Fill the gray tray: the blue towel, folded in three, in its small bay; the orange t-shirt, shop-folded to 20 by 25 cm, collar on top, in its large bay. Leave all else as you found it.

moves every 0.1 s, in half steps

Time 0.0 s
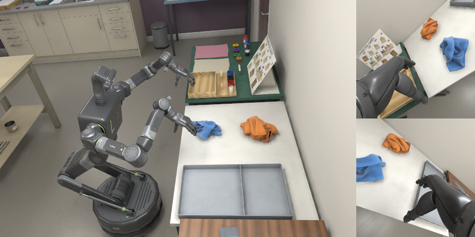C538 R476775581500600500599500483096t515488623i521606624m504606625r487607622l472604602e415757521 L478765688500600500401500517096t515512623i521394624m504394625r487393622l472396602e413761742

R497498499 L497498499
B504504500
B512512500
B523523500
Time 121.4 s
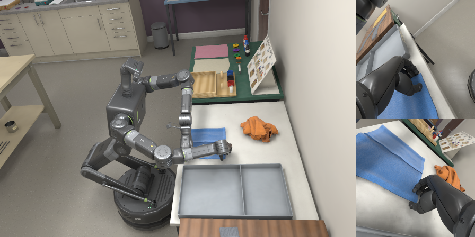C538 R526820569502600507521492598026t515526624i521568625m504568625r487565622l472568609e448771530 L472820577500600504509496600029t514475624i521432625m504432625r487431621l472429609e482743672

Rt500508498i500495499 Lt501495499i500501500m500501500r500505500l500505500
Rt500504499i500497500m500498500r500497500l500497500 Lt501491498i500503499m500502499
Rt500499500
Rt500497501i500501501 Lt501494499m500501500
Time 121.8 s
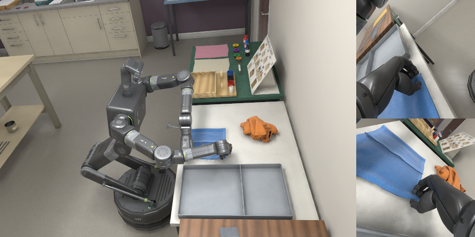C538 R526820570502600508520492598017t515532623i521564625m504565625r487562622l472564609e448771530 L472820577500600504509496600020t515469622i521434624m504434624r488436621l472434609e482743672

Ri500501500r500499500l501498500
Rr500498500 L500506504502500499500t501499500r500501500l501501500
Rt500504499i500497499m500498500 Lt501492499i500504500m500502500
R497504503t501516495i500491498m500495499 L498504505t502481494i500510498m500505499
R498504505t503527489i499485495m500492497 L499504507t503473489i500515496m500508498r500502500l500501500
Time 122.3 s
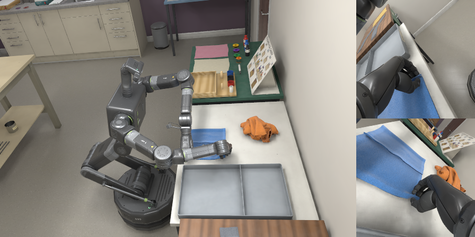C538 R526820570502600508520492598004t516541621i521559624m504561624r487560622l473562609e448771530 L472820577500600505509495600004t516457620i521440623m504437624r488437621l473435609e482743672

R499504509t503526488i499485495m500492497r500499500l500499500 L499504509t503478490i499514496m500509498r500503500l500503500
R498504510m500493498r500498500l500498500 L500502511i499513496r500504500l500504500
R498504512i500487495l500498500 L499504513t503481491i499514495m500507498r500504500l500504500
R498504512t503520490i500486495m500494498r500498500l500497500 L501504513t503480490i500515495m500507498r500504500l500504500
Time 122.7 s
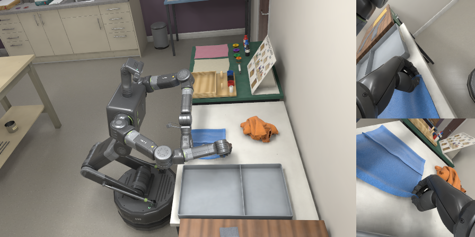C538 R526820571502600508520492598000t516543620i521558624m504558623r487558622l473560609e448771531 L472820578500600504509496600000t516456620i520440624m504441623r488441621l473439609e482743673

R498504512t503521490i499485495m500493498r500497500 L501506513i500516495
R498504510l500498500 L501506513t503479490m501507498r500502500l500502500
R498506510t502522489i499485494r500498500l500498500 L499506513t503478489i499517493m501507497r500502500l500502500
R500506511t503523489i500484494m501493498r500498500l500498500 L499506513i498518493m501508497r500503500l500502500
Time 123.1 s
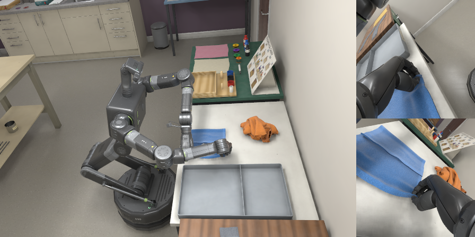C538 R526820572502600508520492598000t516543621i520558624m503556623r487555622l473557609e448772531 L472820580500600504509496600000t516455621i522440625m505442624r487444621l472442609e482743674

Rl500498500 L499506513t503478488l500502500
R499506507t503524488i500483493 L501506513
R498506505m501492497r500498500l500498500 Lm500508497l500501500
Ri499482493 Lt504477488r500501500
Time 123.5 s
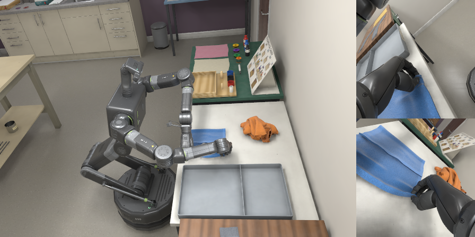C538 R526820573502600508520492598000t518543621i523558625m504555624r487553622l472555609e448772531 L472820581500600504509496600000t515456621i519441625m505443624r487446621l472444609e483743675

Rt502525487
Li501519493m500508497l500501500
R496506502m500492497r500499500l500499500 Lr500501500
Ri496482493 Lt504476488m500509497
Rt501526487 Li497518493r500501500l500501500
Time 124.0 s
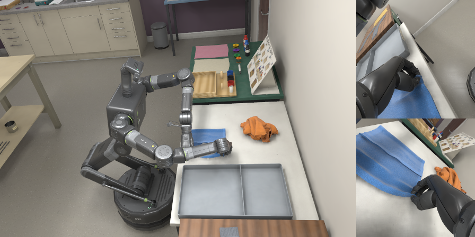C538 R526820573502600508520492598000t518543621i523557625m504554624r487552622l472554609e448772531 L472820581500600504509496600000t516455621i523442625m504443625r487447622l472445609e483743675

R496506502r500499500l500499500 Lm501509496r500501500
Ri500480492 Lt504475487i497519492m501510496r500502500l500501500
Rt504527486m501492497r500499500l500499500 Ll500501500
hold
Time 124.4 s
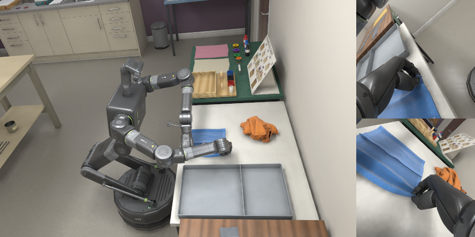C538 R526820573502600508520492598000t516544622i520558626m504553624r487551622l472553609e448772531 L472820581500600504509496600000t515455621i523442625m504443625r487448622l472446609e483743675

Rr500499500l500499500
R496504502t503528485i500479491 L495504504l500501500
R497494503500500500500 L496494506
R497482503 L497482508r500501500
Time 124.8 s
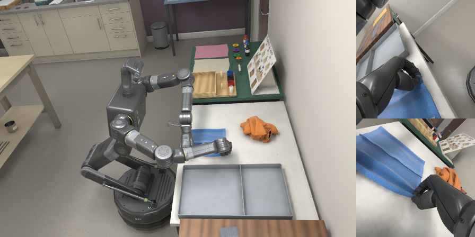C538 R526819573502600508520492598000t515543622i516558626m504553624r487550622l472552609e448772531 L472820581500600505509495600000t516455622i524443625m504444625r487448622l472447609e482743676

R499464507504502498500m501492496 L499466509m500510495
R499452513506502499500r500499500 L498456512502500499500
R499450518506500499500 L498454516
R500454520504500500500 L500458520e497478519
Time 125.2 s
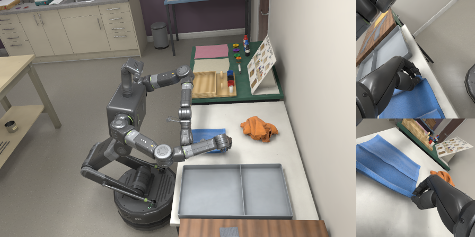C538 R526811575503599512520488597000t515543622i517558626m504553625r487549622l472552609e448769531 L472812583500600506509494599000t516455621i524443625m504444625r487449622l472447609e482739678

R502458525500500500500 L501460523497500499500
R503460532496500500500 L503462527494500501500
R503464538492500501500 L502466536490500502500
R503468542492500501500e518472523 L505470541490500502500
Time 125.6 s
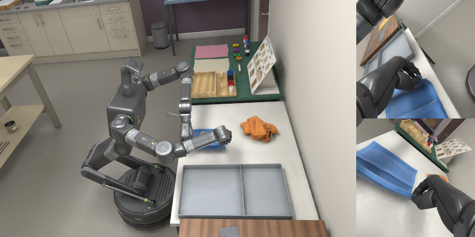C538 R527804581502600509521491597000t515543622i517558626m504553625r487549622l472552609e450765533 L473805589500600501509499600000t516455621i524443625m504444625r487449622l472447609e482735686

R504472546492500501500 L505474541489500500500
R504476546490500502500 L505478541489500500500
R503480547488500503500 L504482544489500500500
R505482548488500503500 L504484546490500502500
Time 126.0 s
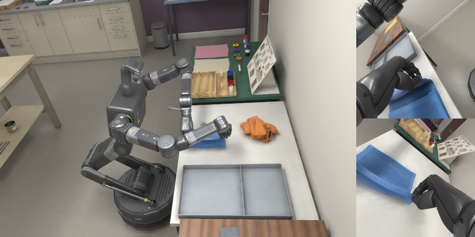C538 R528800589501600503521497598000t515543622i517558626m504553625r487549622l472552609e454760538 L474801596500600494509506599000t516455621i524443625m504444625r487449622l472447609e482735698

R504484550488500503500 L503486549490500502500e495510565
R505488552488500503500l500499500 L503490549488500503500e493512564
R505492552487500501500 L505494548487500501500e491516565
R506496550487500501500 L504498546487500501500e491526565
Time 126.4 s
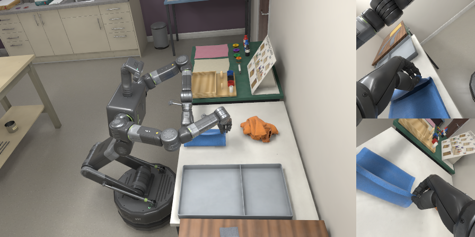C538 R529798600499600494520507598000t515543622i517558626m504553625r487549622l472551609e458757546 L476799606499599485508515599000t516455621i524443625m504444625r487449622l472447609e480737711

R504502550490500502500 L505504548487500501500
R504506550490500502500 L505506548486500502500
R505508548492502501500 L504506546486500502500
R505508548490500502500 L504508544484500503500
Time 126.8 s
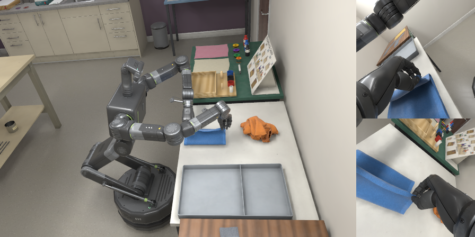C538 R531799609497599487521513597000t515543622i517558626m504553625r487549622l472551609e462755555 L477800615498597476508524597000t515455621i524443625m504444625r487449622l472447609e478745724

R504512546490500502500e517492556 L503512542483500501500
R503518547487500501500 L504520544483500501500
R503524542487500501500 L503524542483500501500
R503530538487500501500 L502528536484500503500
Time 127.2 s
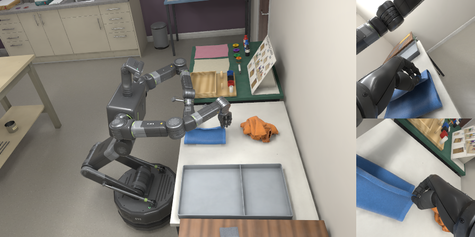C538 R532803617496598480520521596000t515543622i517558626m504553625r487549622l472551609e465754565 L478804622497594465508535593000t515455621i524443625m504444625r487449622l472447609e472755737

R503534532488500503500 L502532530486500502500
R502536525490500502500 L501536523486500502500
R500540520492500501500 L502538519486500502500
R499542513491500499500 L500538515487500501500
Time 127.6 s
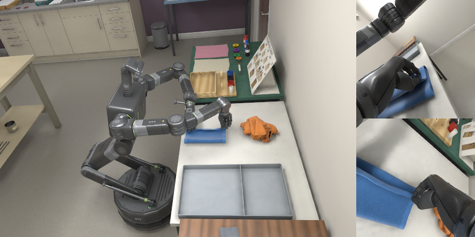C538 R533811623494596472520528594000t516543622i517558626m504553625r487549622l472551609e466757574 L478812628496589455507545589000t515454621i524443625m504444625r487449622l472447609e466767744

R499536509492500501500 L499532509489500500500
R498524505 L498524505491500499500e486530508
R496512502 L498512501e494514502
hold
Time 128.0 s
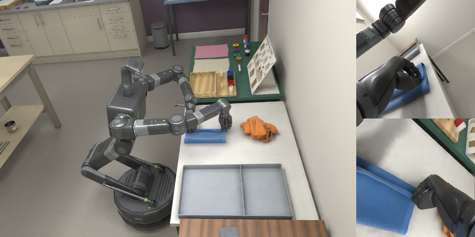C538 R533816624493595469520531593000t516543622i517558626m504553625r487549622l472551609e467760578 L478816629496587450508550586000t515454621i524443625m504444625r487449622l472447609e463773746

hold
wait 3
R497498497
L498498494
R498498494
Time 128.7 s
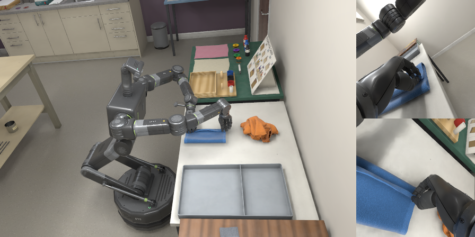C538 R533816624494595469520531593000t516543622i517558626m504553625r487549622l472551609e467760578 L478816628496587451508550586000t515454621i524443625m504444625r487449622l472447609e464773746

R497498497
hold
hold
hold
Rt503522490i503482493m500496498r500504500l499504501 Lt503482491i496513495m501506497r500497500l500497500
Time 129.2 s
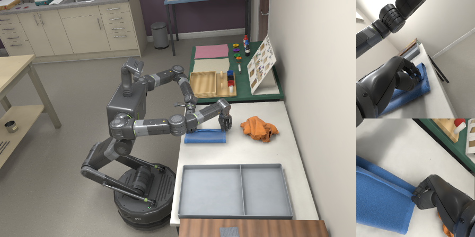C538 R533816624494595469520531593000t516543622i517558626m504553625r487549622l472551609e467760578 L478816628496587451508550587000t515454621i524443625m504444625r487449622l472447609e464773746

Rt501500498i503497498m500509500r499515501l498515501 L497498499t501503500i498498499m500494500r500488501l499488501
Rt499479502i503514500m500516501r499525501l500523500 Lt500523503i498485500m500487500r500477501l499479501
R497496499t498474502i502517500m500522501r500524500 Lt500529503i498481500m500482500r501483500l500480500
Rt498475502i501518500r501514499 Lt500527502i498483500m500485500r501492499l501487499
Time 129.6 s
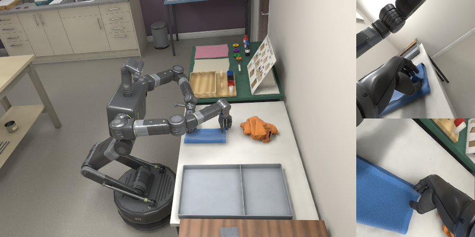C538 R533816623493595469520531593033t515523624i521572626m504571626r487574622l472573610e467760578 L478816628496587451508550586034t515476624i521427625m504428625r488429622l471426610e464773746

Rt499489501i501508500l501507499 Lt500512501i499493500m500492500r500493499l501493499
R497498499t500497500 Lt500507500
Lt500506500
Lt500506500
Lt500507501
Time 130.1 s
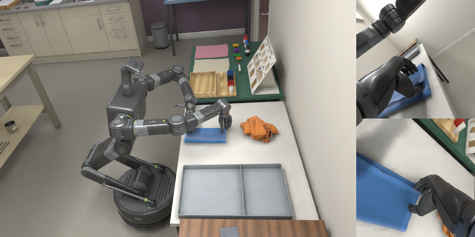C538 R533816624494595469520531593044t515517624i521576626m504576625r488577622l472578609e467760578 L478816628496587451508550586043t515481623i521423625m504423625r488423622l472421610e464773746

L498498501
R497496499
R497494499 L499498503t500506501
R498494501i499501499 L499498503
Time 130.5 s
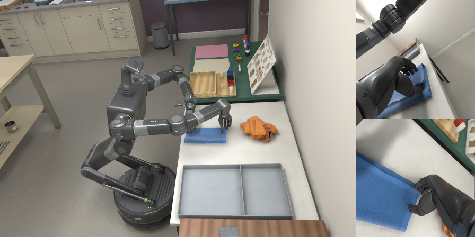C538 R533816624494595469520531593044t515517624i521576626m504576625r488577622l472578609e467760578 L478815628496587451508550586045t515483624i521423625m504423625r488423622l472421610e464773746

R498494501 L497496503
R498492501 L497496503
R497490499i500500501 L498494505
R497490499 L500494504t500503500
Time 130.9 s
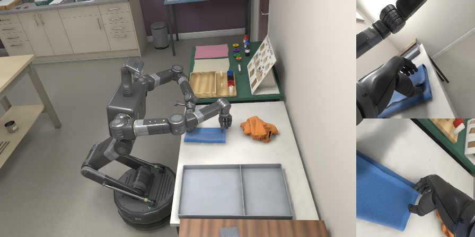C538 R533815624494595469520531593044t515517624i520577625m504576625r488577622l472578609e467759579 L479815629496587451508550587047t515485625i521423625m504423625r488423622l472421610e463773747

R496490500 L500492504t500502500
R498490501 L498490505t500501500
R498486501502502499500 L498484505504498500500
R497482499504502498500 L499480507506496499500t500498500
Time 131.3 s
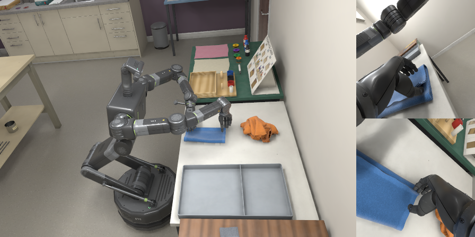C538 R533813624494595470520531593044t515517624i521577626m504576625r488577622l472578609e467759579 L479814631496587451507549587048t515486625i521423625m504423625r488423622l472421610e462772748

R497474497510504498500 L499472509513494499500t500497500
R497466497514506496500e498486470 L498466512517492499500
R497462499516506496500e495484467 L498462512522490500500
R497464499516508496500 L499464509522488500500
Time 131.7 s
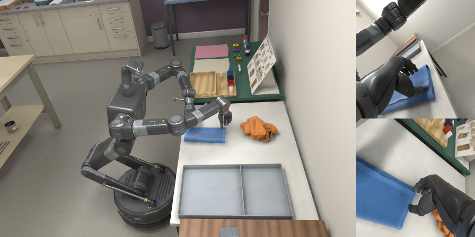C538 R533808625494597476523525594044t515517624i521577626m504576625r488577622l472578609e466756573 L479808633498591459503541591046t515484625i521423625m504423625r488423622l472421610e463762749

R497472497514512496500 L499470503518482501500
R498476496509518496500 L497476499514474503500e504440490
R498478494505524496500 L497478497511468506500e502444490
R497478493505526496500 L496478495509468507500e503454488
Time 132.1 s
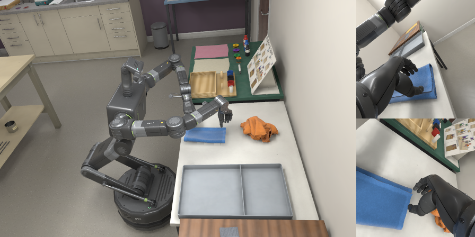C538 R533803625495599484533517593044t515517624i521577626m504576625r488577622l472578609e465754566 L479803635502595470490530595045t515484625i521423625m504423625r488423622l472421610e463750747

R498480490505526496500 L496480495509468507500e505472491
R500482489506524498500 L496480495511466506500
R499482487506524498500 L498482494511466506500
R498482486505524496500 L499482494509466505500
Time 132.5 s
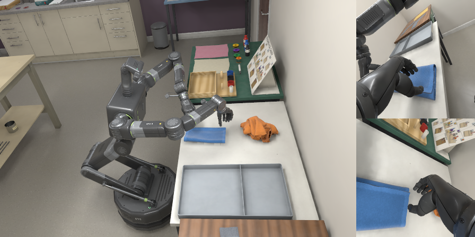C538 R533799623495599489550512585044t515517624i521577626m504576625r488577622l472578609e463752560 L479799634504597478465522591045t515484625i521423625m504423625r488423622l472421610e465745744

R499482483505526496500 L498482494509466505500
R499484483505526496500 L497482493509466507500
R498484481505524496500 L499484492511466506500
R500486478505524496500 L499486492511466506500
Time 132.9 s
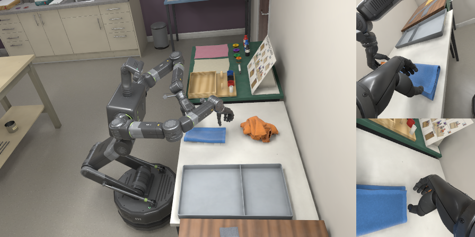C538 R533797620496600493565508576044t515517624i521577626m504576625r488577622l472578609e461749554 L479796634504599485444514582045t515484625i521423625m504423625r488423622l472421610e468742739

R500488478505524496500 L498488490510468504500e521466452
R500490478505526496500 L497490488510468504500
R500490474503526497500e489482479 L499490487511466506500
R500490474506524498500e486482478 L499492487511466506500
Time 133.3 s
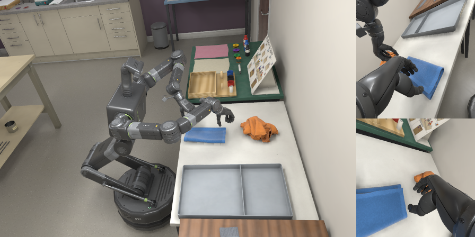C538 R534795616498600496577504563044t515517624i521577626m504576625r488577622l472578609e459747549 L479795632503600493427507568045t515484625i521423625m504423625r488423622l472421610e473736729

R499492472506524498500 L498492486511466506500
R499494472505524496500 L498494486510468504500
R500498478503518497500 L497496488506476504500
R500498489
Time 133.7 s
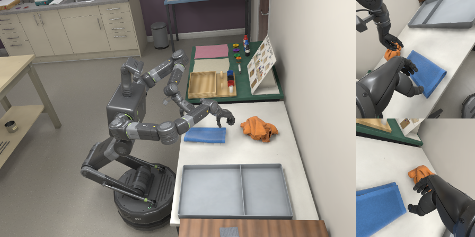C538 R534794611499600500586501551044t515517624i521577626m504576625r488577622l472578609e456744545 L479794630500600500414500551045t515484625i521423625m504423625r488423622l472421610e476731719

hold
hold
hold
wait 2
L498500501
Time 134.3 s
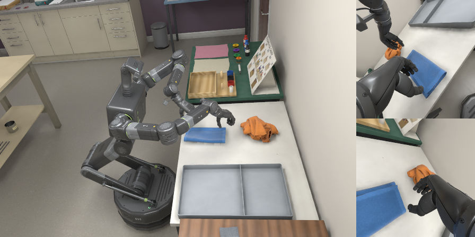C538 R534794610499600500586501550044t515517624i521577626m504576625r488577622l472578609e456744545 L479794629500600500413500550045t515484625i521423625m504423625r488423622l472421610e476730718

L499500503
hold
hold
hold
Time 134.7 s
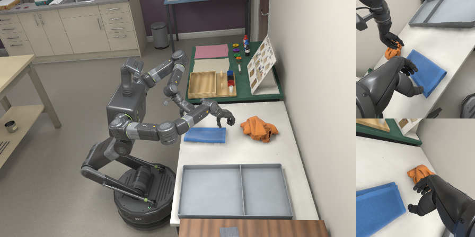C538 R534794611499600500586501550044t515517624i521577626m504576625r488577622l472578609e456744545 L479794630500600500413500550045t515484625i521423625m504423625r488423622l472421610e476731718

R496508506499506503500t500501500i500498500m500499500r500498500l500499500 L494510496501494497500t500498500r500502500l500502500
R496522515497512503500t500506499i500496499m500498499 L492522492500488496500t500493499i500503500m500502500
R492536523498520505500t500502500i500498500m500498500 L487536490497482493500t500498500i500502500l500501500
R492544527497524508500l500499500 L487542490495476489500t500495499i500503500
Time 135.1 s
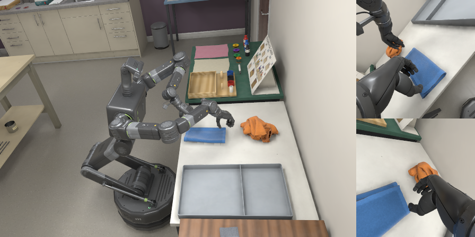C538 R534798613497600499590503544038t515520624i520574625m504575625r488575622l472578609e457745547 L479798629502600499410502544040t515479624i521425625m504425625r488425622l472423609e478732714

R492546527497528508500 L485546489495474487500t500501500i500501500e521520432
R495544524497528508500 L487544490495472487500e519520427
R496540515497524508500e514506533 L489540494495476489500
R497538508497520508500 L492538497496480491500
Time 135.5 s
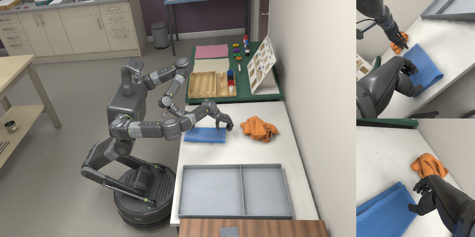C538 R533808617491600498596510527040t515519624i520574626m504574625r488575622l472577609e461746554 L477807627511599497404511527039t515480624i521426625m504425625r488425622l472423610e482736701

R499532503498514505500 L495534498499486494500t500501500
R498534501499510503500 L497534499500490496500
R498528501 L500530500
R498526501500504500500 L498528501499496498500
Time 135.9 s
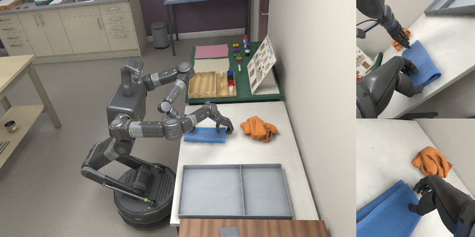C538 R533815618488599498597512519040t515519624i520574626m504574625r488575622l472577609e462749556 L477815627514599497403514519040t515481624i521426625m504425625r488425622l472423610e484741695

R497520499498504501500 L496520502499496498500
R497512499 L498512501
R497506499500502500500 L498506501500498500500
hold
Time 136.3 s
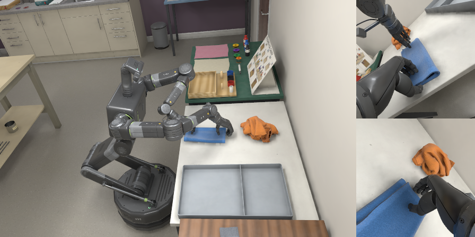C538 R533818618487599498598513517040t515519624i520574626m504574625r488575622l472577609e462750557 L476818627515599497403515517040t515481624i521426625m504425625r488425622l472423610e484744693

L497498499
hold
hold
R498500501 L500500500
R498504501 L500506500
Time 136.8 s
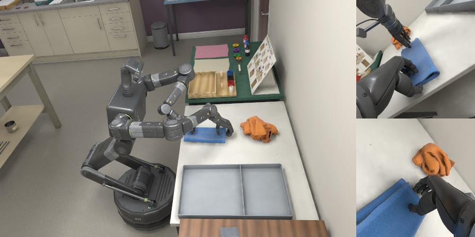C538 R533818618488599498598513517040t515519624i520574626m504574625r488575622l472577609e462750557 L476818627515599497403515517040t515481624i521426625m504425625r488425622l472423610e484744693

R498508501 L500510500
R498510501 L498510501
R498508501 L498510501i500499500
R497506499 L498510501
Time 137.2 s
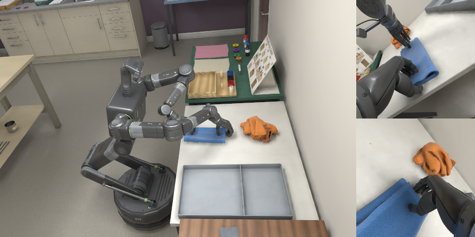C538 R533819618488599498598512517040t515519624i520574626m504574625r488575622l472577609e462751557 L476819627515599497403515517040t515480624i521426625m504425625r488425622l472423610e485745693

R497508499i501500500 Lm501500500
L500506500m501501500
Li501499500
Ri501501500
R496506500
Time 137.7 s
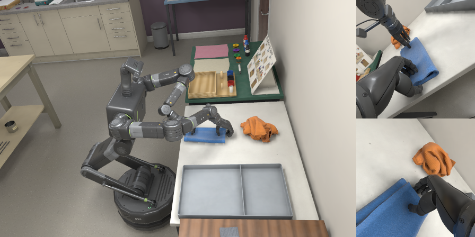C538 R533819618488599498598512517040t515519624i521574625m504574625r488575622l472577609e462752557 L477819626515599497403515517040t514480624i521426625m504425625r488425622l472423610e485746693

Rt500501500 Lt501501500
Ri500501500 Lt501501501
Rt500503500i500498500m500497500r500497500l500496500 Lt501499500i500502500m500503500r500503500l500502500
Rt500505500i500495500m500495500r500495500l500494500 Lt501496500i500504500m500505500r500505500l500504500
R494504501m500495500r500495500l500494500 L501504502r500505500
R491504499t500505500i500495500m500495500r500495500l500494500 L503504501t501496500i500504500m500505500r500505500l500504500
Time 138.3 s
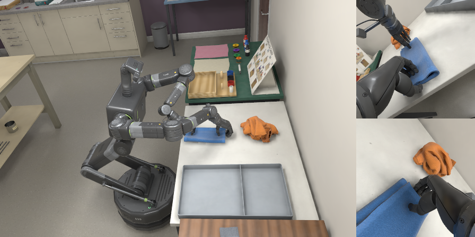C538 R532819618488599498598513517034t514520625i521570625m504569625r488570622l472571609e462752557 L477819626515599497403515517035t515478624i521428625m504428625r488429622l472427610e485746693

R490504498t500505500i500495500m500495500r500495500l500495500 L504504500t500496500i500504500m500505500r500505500l500505500
R490504498t501505500i500495500m500495500r500494500l500495500 L504504500i500504500m500505500r500505500
R490504498t501505500i500495500m500495500r500494500l500495500 L504504500t500496500i500504500m500505500r500506500l501506500
R490504498t501505500i500495500m500495500r500494500l500495500 L503504501t500496500i500504500m500505500r500506500l501506500
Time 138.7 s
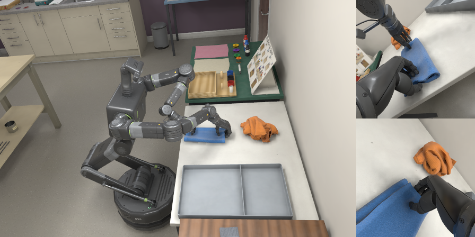C538 R531819617487599498598513517023t515525624i521564626m504563626r488563622l472564609e462751556 L478819626515599497403516517026t515475624i521434625m504434625r488436622l472433610e485746694

R490504498t500505500i500495500m500494500r500494500l501495500 L503504501t500496500i500504500m500505500r500506500l500506500
R490504498t500505500i500494500m500494500r500494500l501495500 L504504500t500496500i500504500m500505500r500506500l500506500
R491504499t500505500i500494500m500494500r500494500l500495500 L504506500t500496500i500504500m500505500r500506499l500506500
R491506499t500505500i500493500m500494500r500494500l500496500 L504506500t500495500i500504500m500505500r500507499l500506500
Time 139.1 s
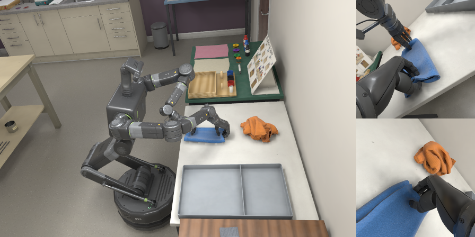C538 R530819617488599498598513517015t515529625i521560626m504558626r488556622l473559609e462751555 L479819626515599497403516517018t515471624i521438625m504438625r487441622l472440610e485745694

R490506498t500506500i500492499m500493499r500494500l500495500 L503504501t500495500i500504500m500505500r500506499l500506500
R490506498t501507500i500491499m500492499r500494499l500495500 L503504501t500494500i500504500m500505500r500505500l500506500
R490506498t501502500i499491499m500492499r500494499l500495500 L504506500t500493499i500504500m500505500r500505500l500506500
Ri499491498m501492498l500495500 Lt500492499i500504500m500505500r500506500l500506499
